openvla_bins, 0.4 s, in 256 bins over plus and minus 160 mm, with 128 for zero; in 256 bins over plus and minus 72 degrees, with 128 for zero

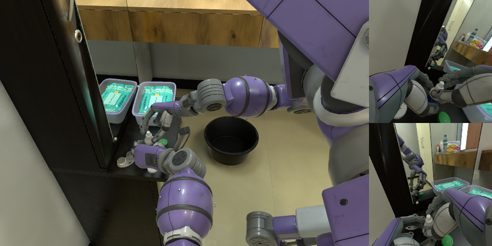R -102 34 835, -48 84 25, -69 -54 49, 27, tips 15 26 124, 24 68 125, 6 68 125, -10 40 66. L -105 68 855, -4 -13 99, 100 -6 3, 26, tips 15 -25 125, 25 -67 125, 6 -66 125, -10 -43 56. Camera 661, -2 -73 -68

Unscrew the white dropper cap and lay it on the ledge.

128 128 128 128 128 128 72 128 128 128 128 128 128 128 128 128 128 128 128 128 125 131 128 129 129 27 129 110 123 125 135 126 128 136 125 128 129 133
